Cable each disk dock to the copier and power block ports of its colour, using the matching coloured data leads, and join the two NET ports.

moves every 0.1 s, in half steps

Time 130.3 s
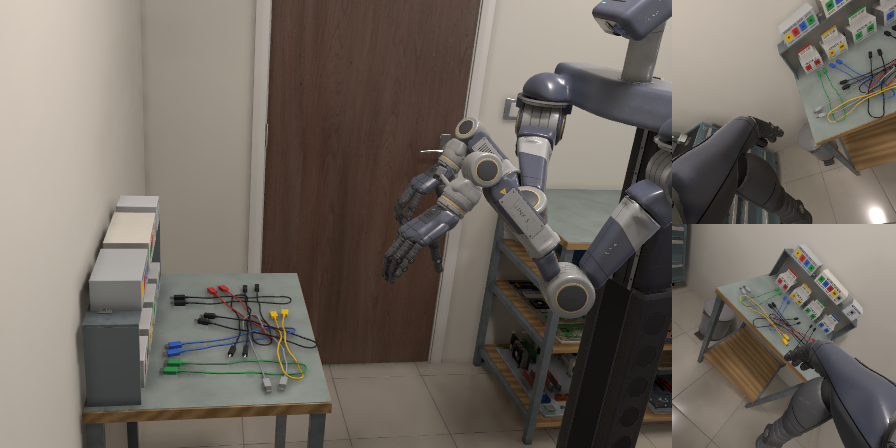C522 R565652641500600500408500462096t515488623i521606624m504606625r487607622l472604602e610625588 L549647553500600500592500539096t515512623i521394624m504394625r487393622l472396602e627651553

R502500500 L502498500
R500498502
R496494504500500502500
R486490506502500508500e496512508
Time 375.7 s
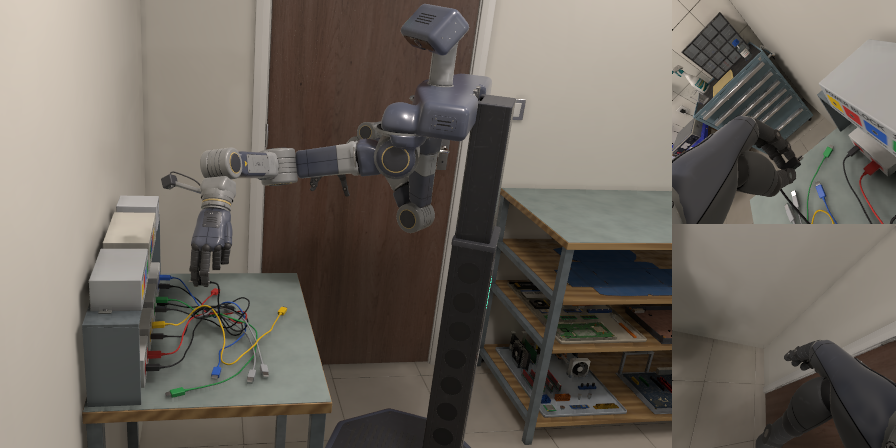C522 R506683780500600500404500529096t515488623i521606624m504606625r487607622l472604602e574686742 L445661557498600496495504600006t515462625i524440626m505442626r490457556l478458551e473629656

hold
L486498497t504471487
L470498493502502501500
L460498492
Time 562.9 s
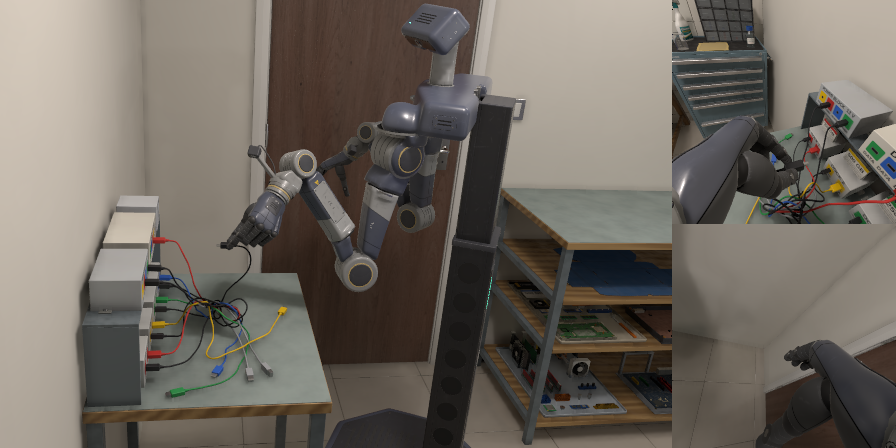C522 R506683780500600500404500529096t515488623i521606624m504606625r487607622l472604602e574686742 L454656593436577491486500599001t517464625i516443626m507455563r489457556l478458551e525683627

L469500422t501483494i503518493
L464504423t501481493i503520492
L461506426t501479492i504522491e479486469
L454508434499498502500t501476491i504524490e478484468
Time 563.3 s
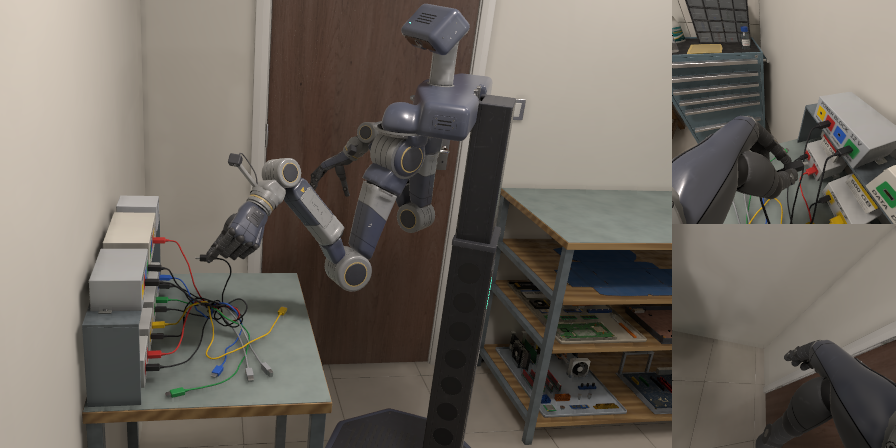C522 R506683780500600500404500529096t515488623i521606624m504606625r487607622l472604602e574686742 L445657574436577492486499599000t517464625i516443626m507455563r489457556l478458551e520680621

L443512445t502476490i505525489
L441514457
L443514470t501476490
L452512480
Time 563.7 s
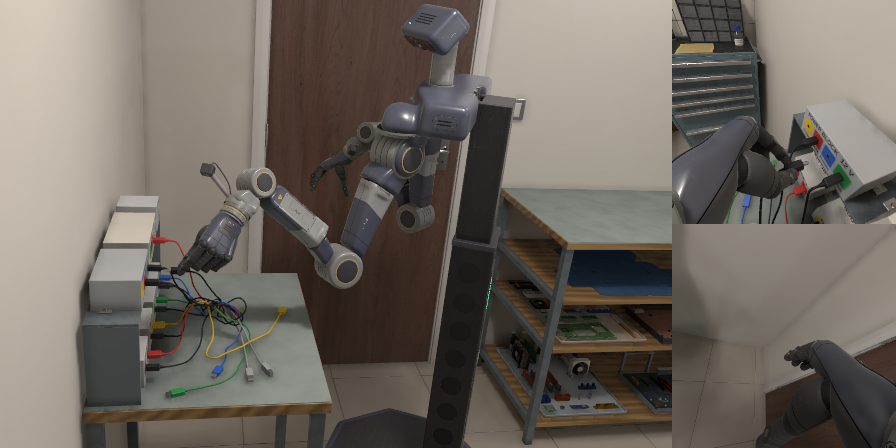C522 R506683780500600500404500529096t515488623i521606624m504606625r487607622l472604602e574686742 L432660563436576491486499599000t517464625i516443626m507455563r489457556l478458551e514676616

L466510488
L481504493t501479492i504522490
L492500499t500486495i503515494
Lt499489496i502513495
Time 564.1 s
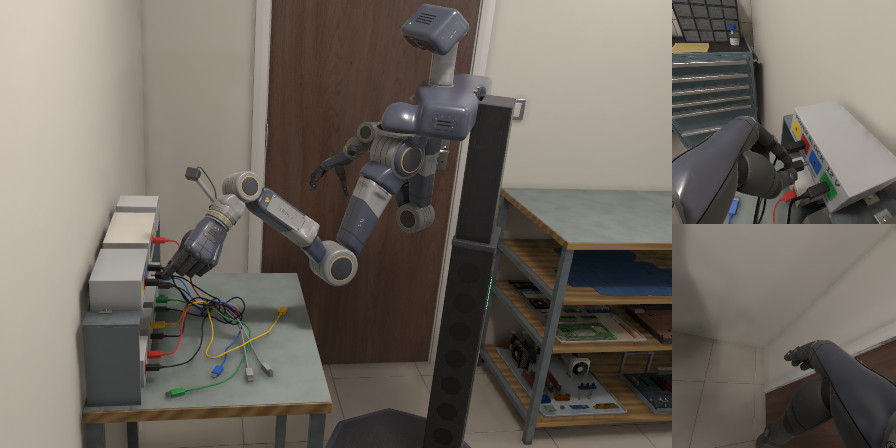C522 R506683780500600500404500529096t515488623i521606624m504606625r487607622l472604602e574686742 L427662561436576491485500599000t517464625i517443626m507455563r489457556l478458551e511674615

hold
L504498501
Lt501487496
hold
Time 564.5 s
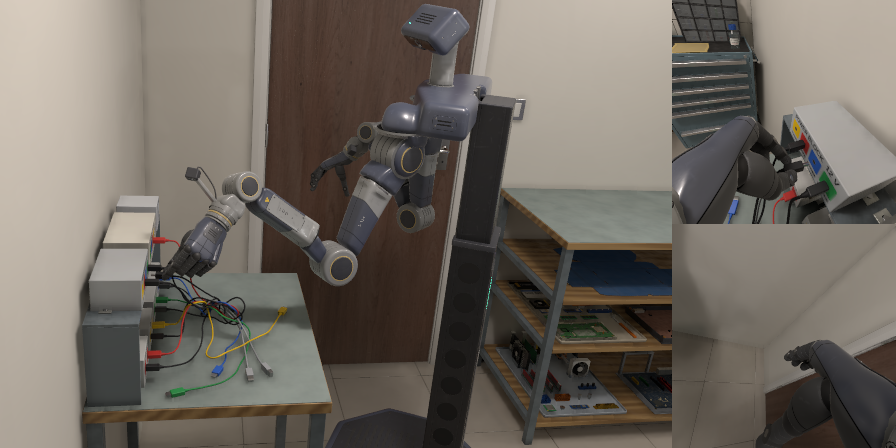C522 R506683780500600500404500529096t515488623i521606624m504606625r487607622l472604602e574686742 L427662561436576491485500599001t515465625i516443626m507455563r489457556l478458551e511674615

L504496501
hold
hold
hold
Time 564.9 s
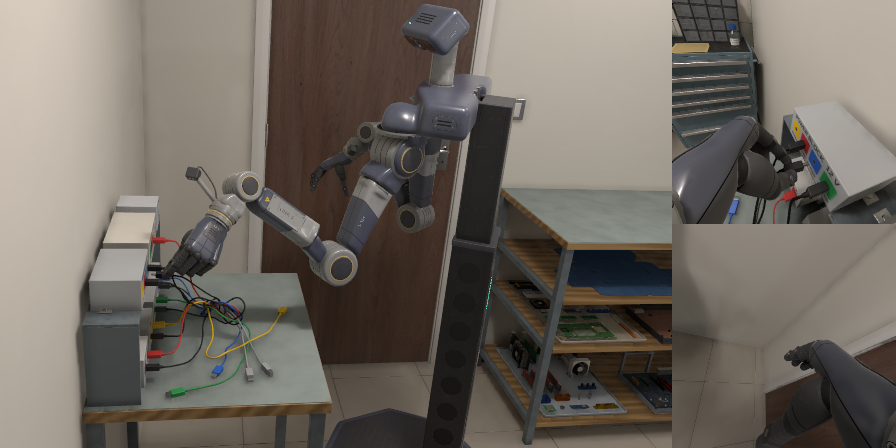C522 R506683780500600500404500529096t515488623i521606624m504606625r487607622l472604602e574686742 L427661561436576491485500599001t516465625i516443626m507455563r489457556l478458551e511674615

L495498502500494500500
L488498504498488499500i502511496
L490498505t500488497
L493498502500498500500
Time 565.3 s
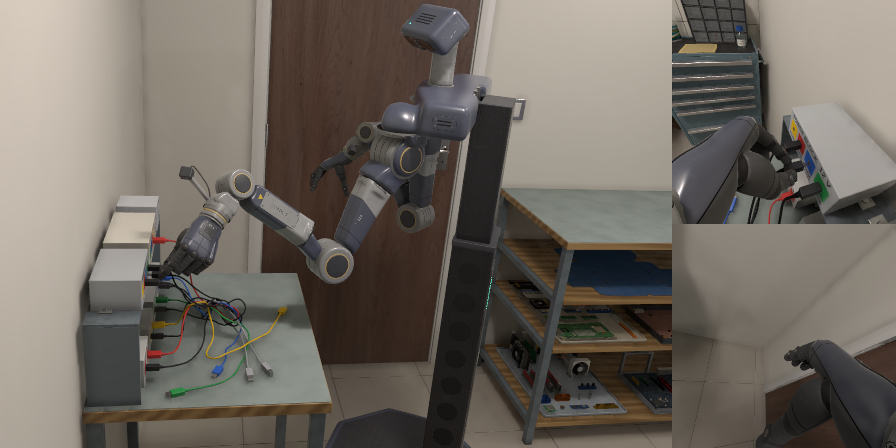C522 R506683780500600500404500529096t515488623i521606624m504606625r487607622l472604602e574686742 L425662562437576487480500598001t516465625i516443626m507455563r489457556l478458551e509673616

L496498500
L498498499
L497498501500500500500
L497500501t501488496i502512496
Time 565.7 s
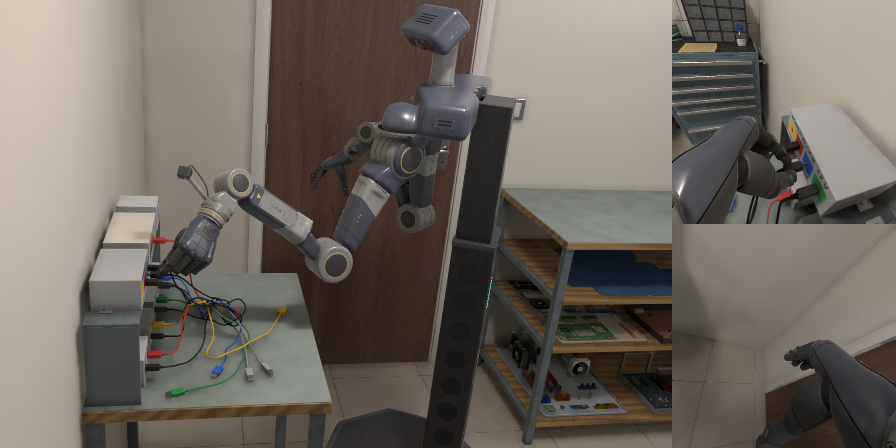C522 R507683780500600500404500529096t515488623i521606624m504606625r487607622l472604602e574686742 L424661561437576487480500598001t515465625i516443626m507455563r489457556l478458551e508672615

L497500503t501486495i502514495
L495498502t502484495i503516495
Lt502483494i503518493
Lt503481493i504520492
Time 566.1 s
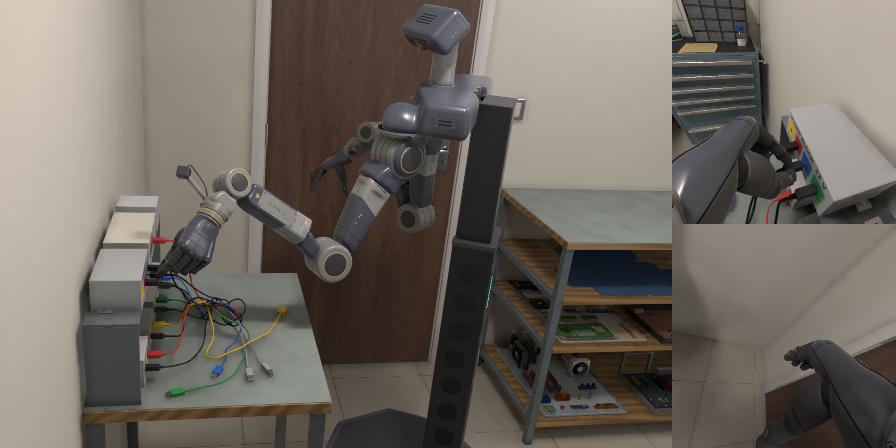C522 R507683780500600500404500529096t515488623i521606624m504606625r487607622l472604602e574686742 L423661561437577487479500598000t515464625i516443626m507455563r489457556l478458551e508672615

Lt503480493i504522491
Li503521491
hold
hold
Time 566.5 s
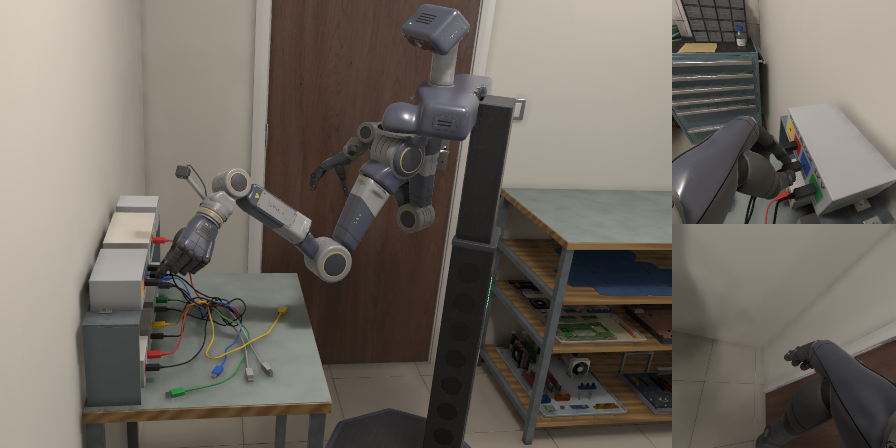C522 R506683780500600500404500529096t515488623i521606624m504606625r487607622l472604602e574686742 L423661562437577487479500598000t514464625i516443626m507455563r489457556l478458551e508672615

L497500501t506476490i505524489
L495500502t507466484i507534482l501500501
L493500502t507464482i507535480
L491502501l501500500
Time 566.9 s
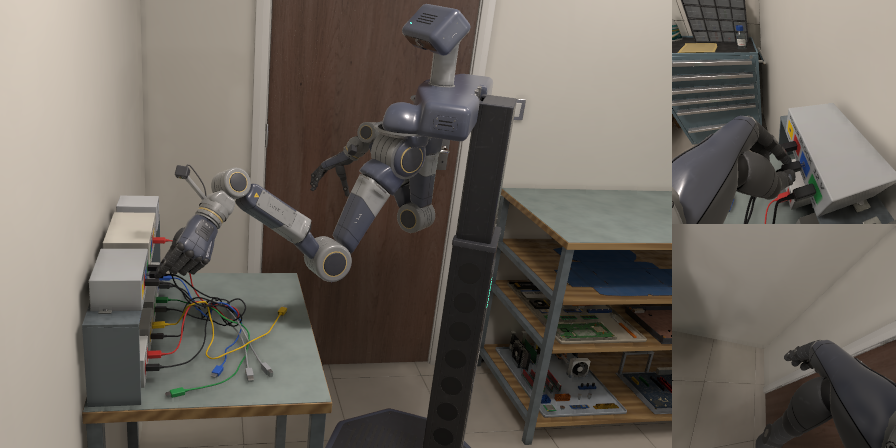C522 R507683780500600500404500529096t515488623i521606624m504606625r487607622l472604602e574686742 L423661561437577487479500598000t513464624i516443626m507455563r489457556l478458551e507672615

L490502503
L490502505
L490502505
L488502504
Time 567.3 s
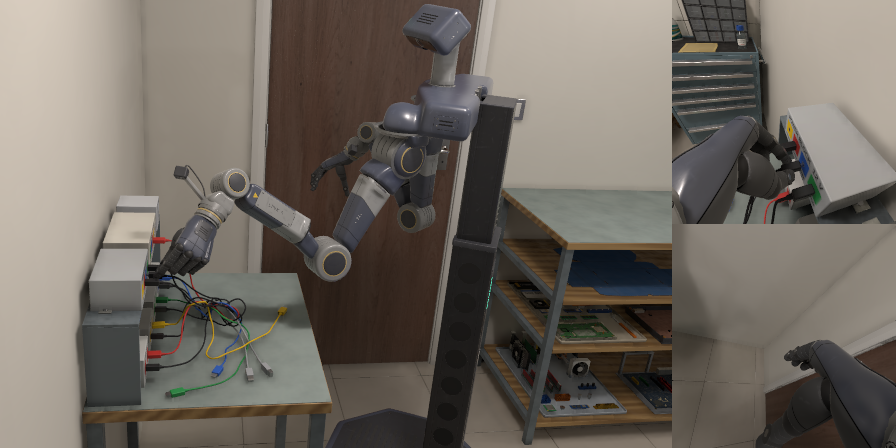C522 R507683780500600500404500529096t515488623i521606624m504606625r487607622l472604602e574686742 L422662561437577486479500598000t513463624i516443626m507455563r489457556l478458551e507671615

hold
Lt509466483i507535480
L490502505
hold
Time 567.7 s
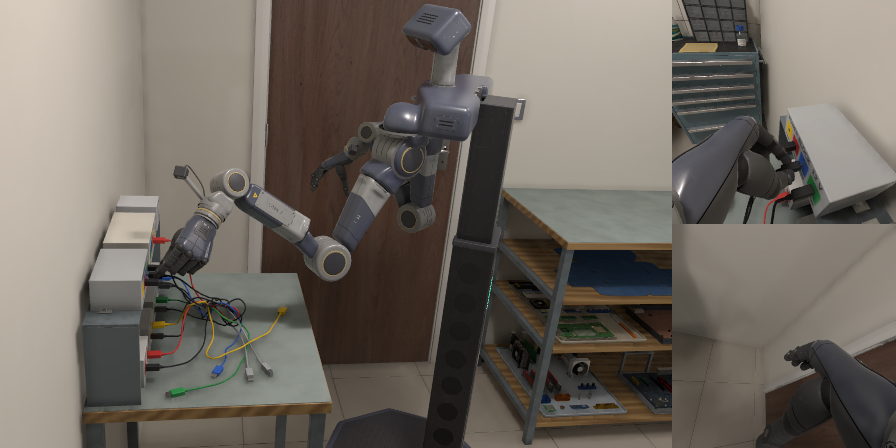C522 R507683780500600500404500529096t515488623i521606624m504606625r487607622l472604602e574686742 L422661561437577486479500598000t513463624i516443626m507455563r489457556l478458551e507671615

hold
Lt510463480i508538477
Lt510461478i509540475
L488502504t511460478
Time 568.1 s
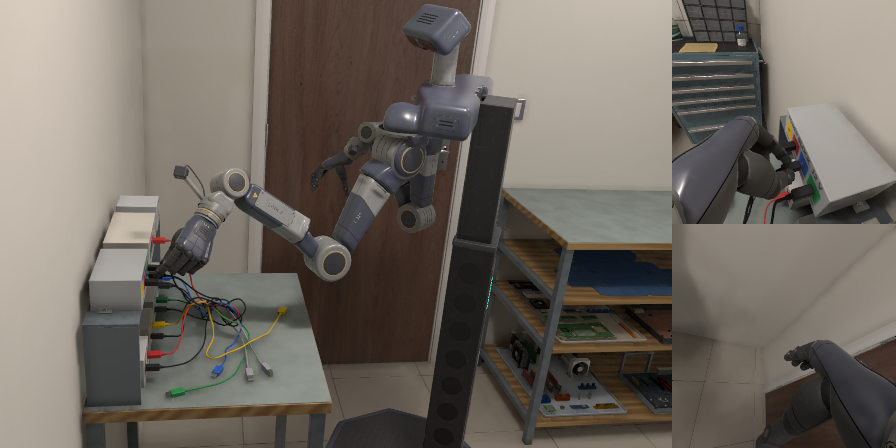C522 R507683780500600500404500529096t515488623i521606624m504606625r487607622l472604602e574686742 L422661561437577486479500598000t513463624i516443626m507455563r489457556l478458551e507671615

L486502503
L484504503
hold
L482504502
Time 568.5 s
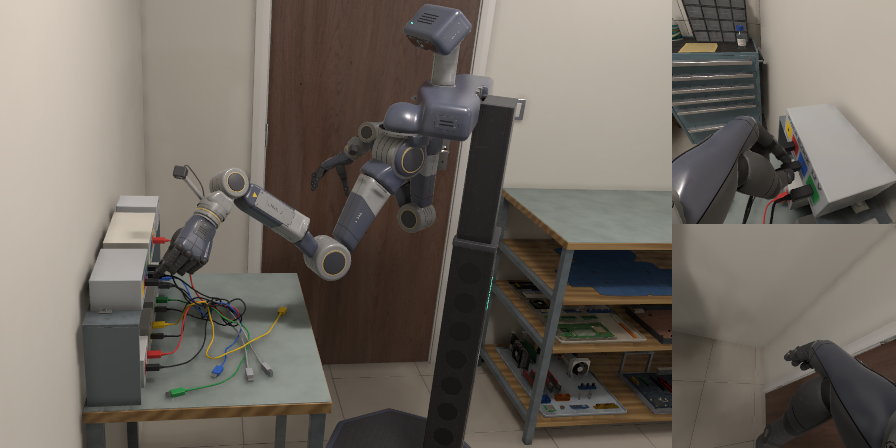C522 R507683780500600500404500529096t515488623i521606624m504606625r487607622l472604602e574686742 L422661561437577486479500598000t513462624i516443626m507455563r489457556l478458551e507671615

hold
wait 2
L489506502
hold
L490506503t511463480i509538477
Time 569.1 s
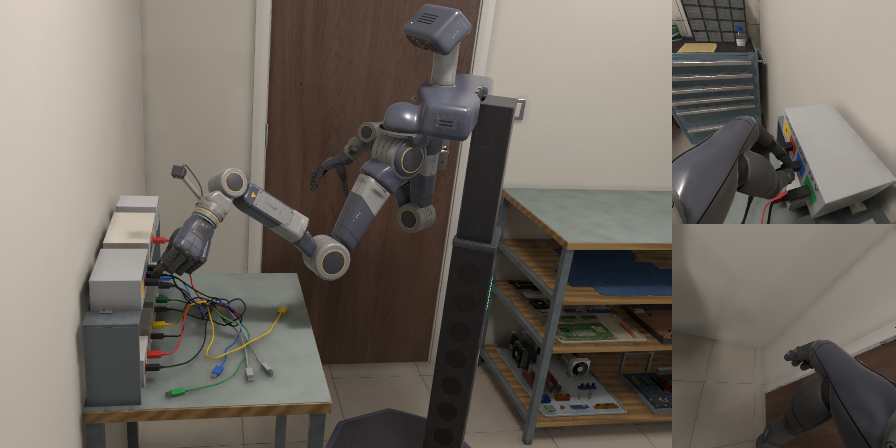C522 R507683780500600500404500529096t515488623i521606624m504606625r487607622l472604602e574686742 L421661561437576486479500598000t513462624i516443626m507455563r489457556l478458551e506671615

L495502502t511467484i508535481
L502500501t510470486i507532484
L506500502t509471487i506530485
L506500502t509473488i506528486
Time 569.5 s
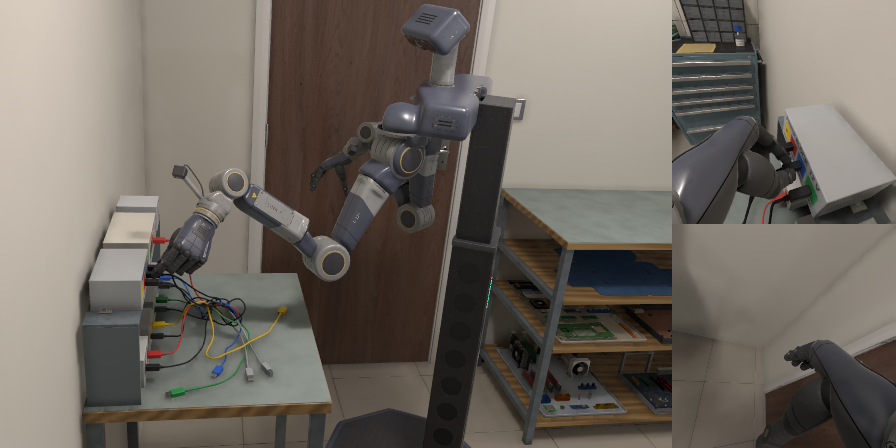C522 R506683780500600500404500529096t515488623i521606624m504606625r487607622l472604602e574686742 L421661561437576487480500598000t515463624i516443626m507455563r489457556l478458551e507671615

L506500502t508474489i505527487
Lt508475490i505527488
Lt507475490i505526488
Lt506482493i503519492
Lt504489497i501512496
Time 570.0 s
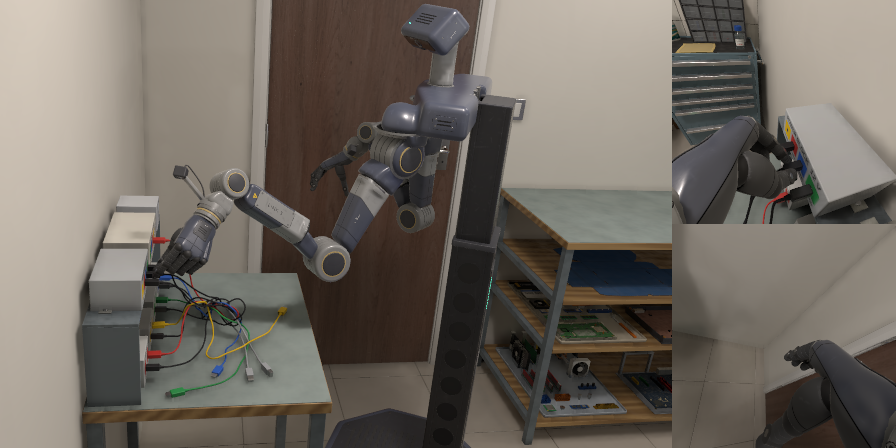C522 R506683780500600500404500529096t515488623i521606624m504606625r487607622l472604602e574686742 L422661561437576487480500598000t516464625i516443626m507455563r489457556l478458551e507671615

Lt501496499i500504499
Lt499501500i499500500
Lt500502500i500498500
Lt500503500i500497500
Lt500504499i500496499
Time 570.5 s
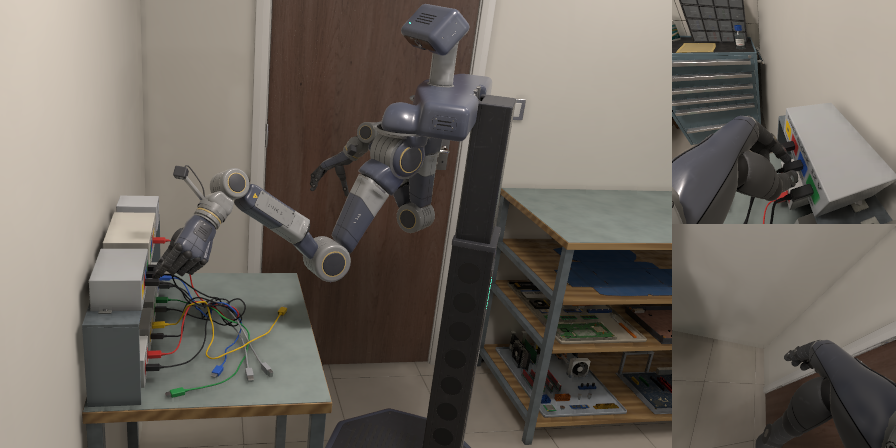C522 R506683780500600500404500529096t515488623i521606624m504606625r487607622l472604602e574686742 L422661561437577487480500598004t516467625i516440627m507455563r489457556l478458551e507672615

Lt499506500i499493499m500501505r500501502l500502504
Lt499504500i499495499m500501504r500502506l500501503
Lm500501508r500501504l501502506
Lm500500504r500501503l501501504
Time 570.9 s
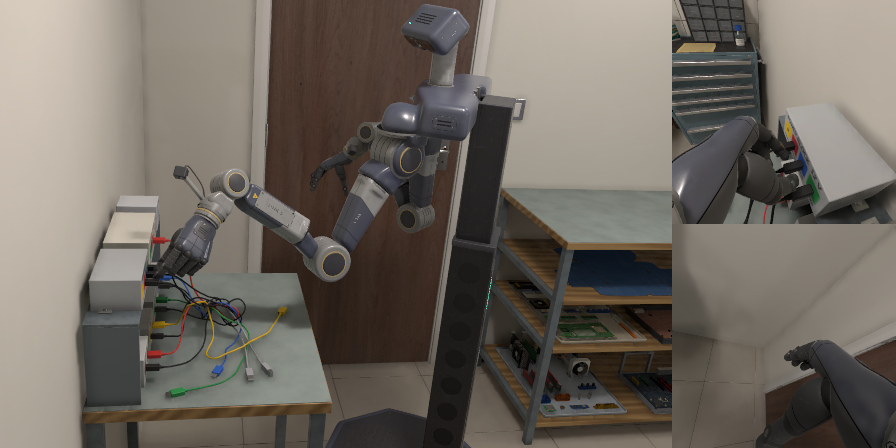C522 R506683780500600500404500529096t515488623i521606624m504606625r487607622l472604602e574686742 L422662561437577487480500598010t516471625i515435625m507456568r490459561l478460554e507672615

L504496501i499500500m500499504r500500502l500500503
L508492503m500500502l500500502
L511486504m499500502r500500502
L518480504501508498500m499500502r500500502l501500502
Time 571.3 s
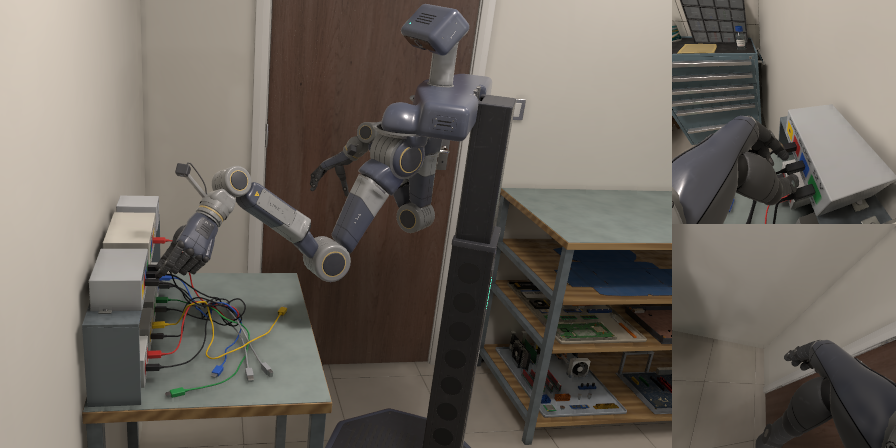C522 R506683780500600500404500529096t515488623i521606624m504606625r487607622l472604602e574686742 L423660562437577488481500598011t515471625i515434625m506456572r490459563l478461558e507672615

L524476505500516496500m500500502r500500502
L529476508500524494500m500500502r500500502l501500501e514500484
L533478514501532492500
L540482523502534490500
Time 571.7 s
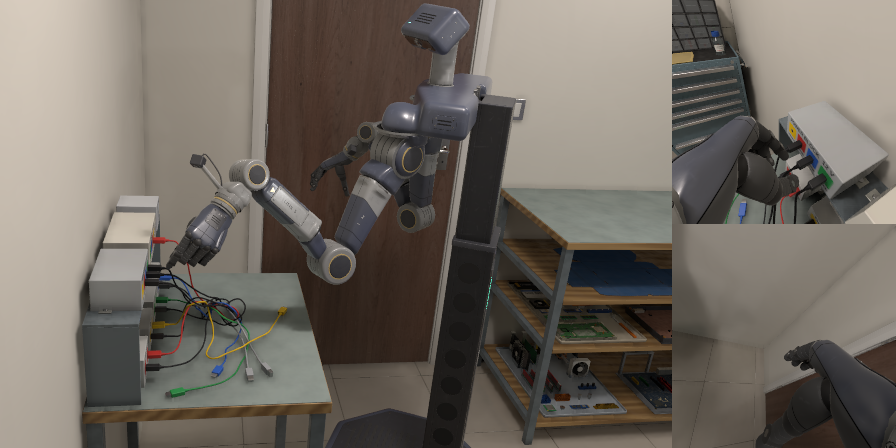C522 R506683780500600500404500529096t515488623i521606624m504606625r487607622l472604602e575686742 L430655565440580500501500600011t515471625i515434625m506457574r490459565l479461559e510672612

L544484531499534491500r500501501
L545488534499536491500
L546492538499536491500
L545494540497536490500
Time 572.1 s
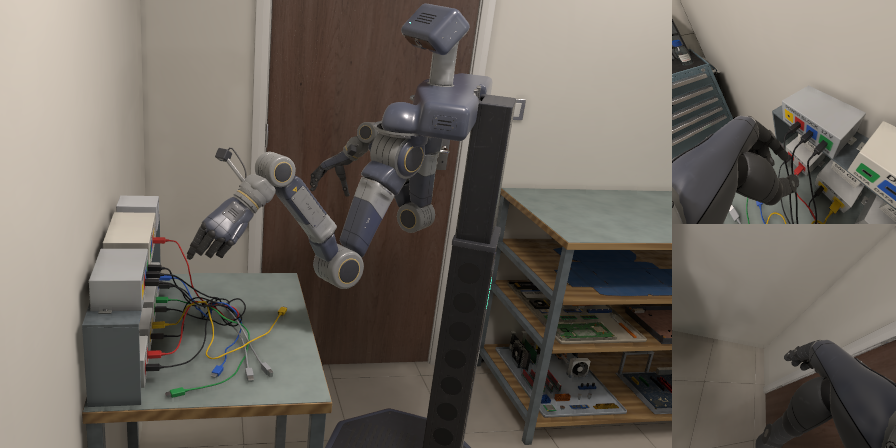C522 R506683780500600500404500529096t515488623i521606624m504606625r487607622l472604602e575686742 L438653572447584513525500597011t515471625i515434625m506457574r490460566l479461559e514674612

L545496540497536490500
L542498541497534490500
L542500543497534490500
L536504547496536492500
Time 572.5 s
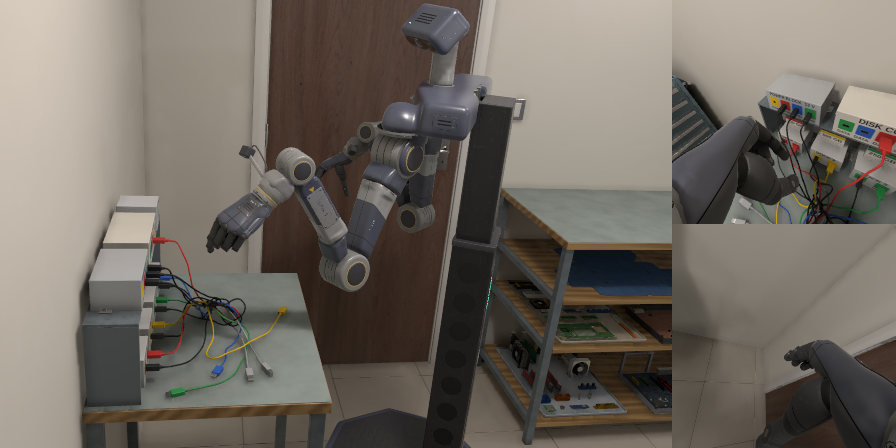C522 R506683780500600500404500529096t515488623i521606624m504606625r487607622l472604602e575686742 L449653583460588525553500585011t515471625i515434625m506457574r490460566l479461559e518675612

L531508550495536492500e519508501
L526512552495534492500e518510502
L521516553494534493500
L516520555494536493500
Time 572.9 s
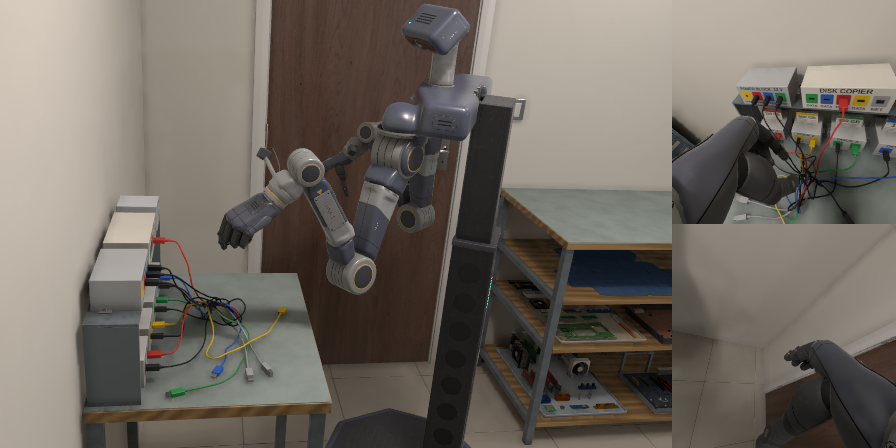C522 R506683780500600500404500529096t515488623i521606624m504606625r487607622l472604602e574686742 L454657595472591529573501568011t515471625i515434625m506457574r490460566l479461559e522678613

L510522555494536493500
L505526555494534493500
L505526557493534495500
L505526557492536497500
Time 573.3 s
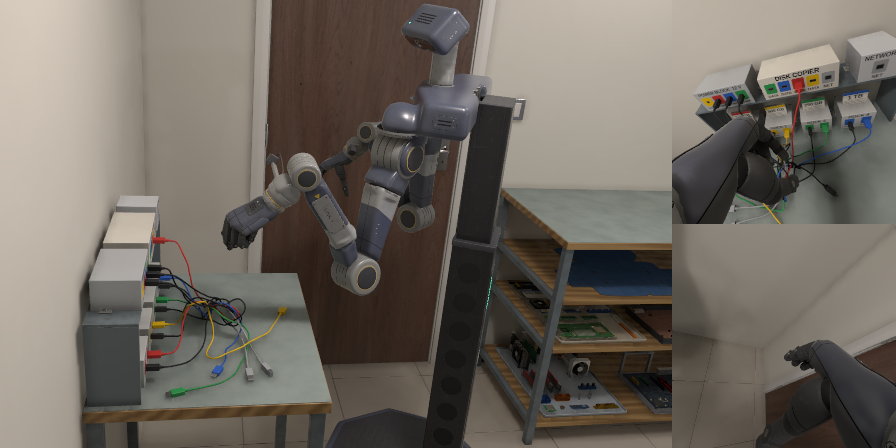C522 R506683780500600500404500529096t515488623i521606624m504606625r487607622l472604602e574686742 L456663607484594530589500545011t515471625i515434625m506457574r490460566l479461559e525680617

L503528555491536497500
L502530552491534497500
L503534550492534497500
L501542543492534497500
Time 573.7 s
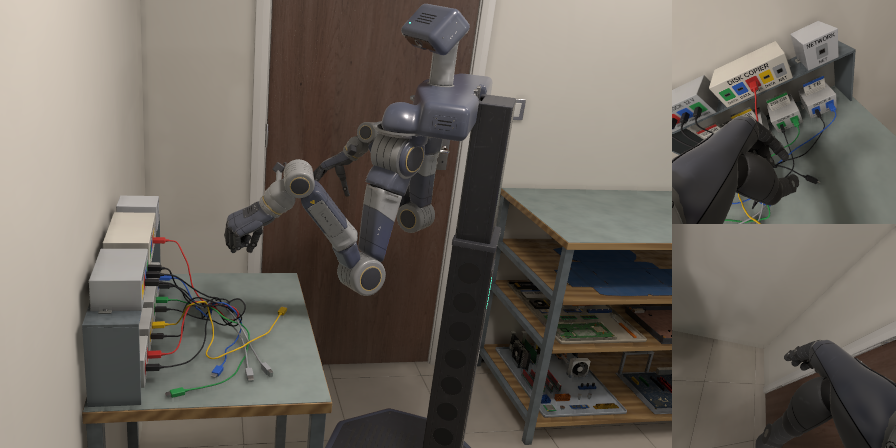C522 R506683780500600500404500529096t515488623i521606624m504606625r487607622l472604602e574686742 L456671619495596526598500520011t515471625i515434625m506457574r490460566l479461559e529682622

L498548535492534499500
L495554526492536499500
L494556515491536501500
L492556504491534501500
